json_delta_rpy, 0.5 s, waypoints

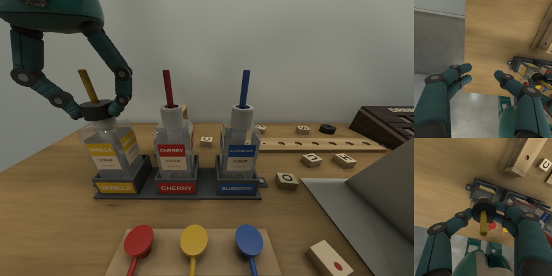R 389 161 160, 1 -2 -100, 36 -93 2, 32, tips 0 -25 145, 12 26 146, -12 24 146. L 440 367 259, 0 0 -100, 8 -100 0, 40, tips 0 29 145, 12 -28 147, -12 -28 146. Base. Head 0 30. Camera 192 0 219, 87 0 -50, 0 -100 0

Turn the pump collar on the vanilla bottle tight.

{"right": {"position": {"x": -0.2, "y": 0.9, "z": 0.0}, "rotation": {"roll": 0.2, "pitch": 0.1, "yaw": 0.3}, "grip": 0.42, "thumb": {"thumb_x": 0.0, "thumb_y": -10.6, "thumb_z": 0.1}, "index": {"index_x": 0.0, "index_y": 9.8, "index_z": 0.2}, "middle": {"middle_x": 0.0, "middle_y": 10.8, "middle_z": 0.2}}, "left": {"position": {"x": 0.3, "y": 0.3, "z": -0.2}, "rotation": {"roll": 0.1, "pitch": 0.5, "yaw": 0.0}, "thumb": {"thumb_x": 0.0, "thumb_y": 0.1, "thumb_z": -0.1}, "index": {"index_x": 0.0, "index_y": -0.3, "index_z": 0.1}, "middle": {"middle_x": 0.0, "middle_y": -0.6, "middle_z": -0.1}}, "base": {"forward": 0.3, "left": -1.0, "turn_left": 0.0}, "head": {"pan": -0.1, "tilt": 0.0}}
